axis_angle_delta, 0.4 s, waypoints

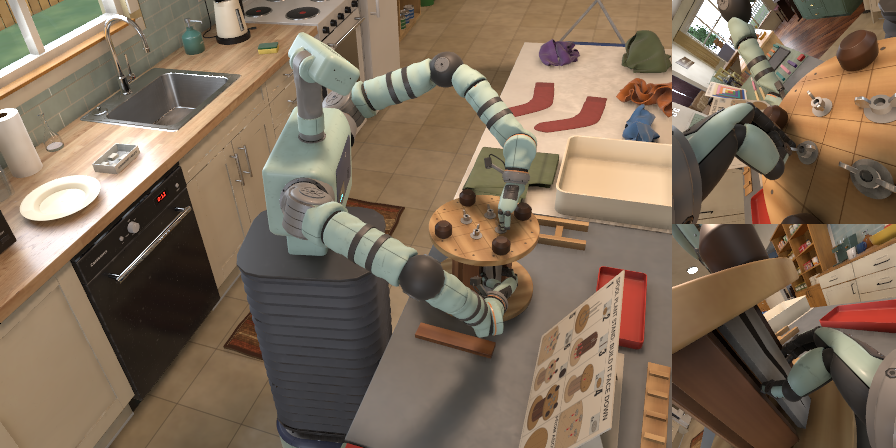R 471 -68 117, -39 88 -27, 91 41 1, 39, tips 15 13 104, 19 65 105, 4 65 105. L 492 -30 241, 0 0 -100, 18 98 0, 0, tips 18 -37 67, 15 -40 104, 5 -37 62. Base. Camera 414 -1307 1234, -21 77 -60, 98 19 -11

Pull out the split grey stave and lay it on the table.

right position: 0.0 -0.1 -0.5; rotation: -0.77 0.63 0.08 0.6; gripper: 2.5; thumb: 0.2 3.9 -1.5; index: -0.1 -2.6 -0.8; middle: 0.0 -1.4 -0.4
left position: -0.2 3.1 -0.1; rotation: -0.13 -0.94 0.32 0.2; thumb: 0.0 0.0 0.0; index: -0.1 -0.3 0.1; middle: 0.0 0.0 0.1
base: 0.0 0.0 0.0
